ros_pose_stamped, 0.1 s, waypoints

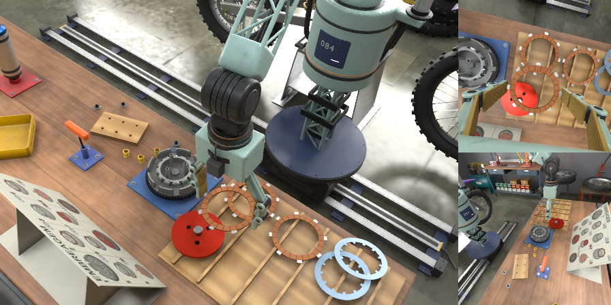R 960 154 104, 0 6 -100, -6 100 6, 145. Base. Camera 1454 472 960, -55 -37 -75, -61 79 6
pose: {position: {x: 0.9597, y: 0.1545, z: 0.1037}, orientation: {x: -0.029, y: 0.999, z: 0.030, w: 0.003}}
gripper: {position: 0.1451}
base: {forward: 0.0000, left: 0.0000, turn_left: 0.000}

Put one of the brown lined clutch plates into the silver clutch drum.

pose: {position: {x: 0.9494, y: 0.0765, z: 0.1131}, orientation: {x: -0.038, y: 0.999, z: 0.031, w: -0.001}}
gripper: {position: 0.1438}
base: {forward: 0.0000, left: 0.0007, turn_left: 0.000}
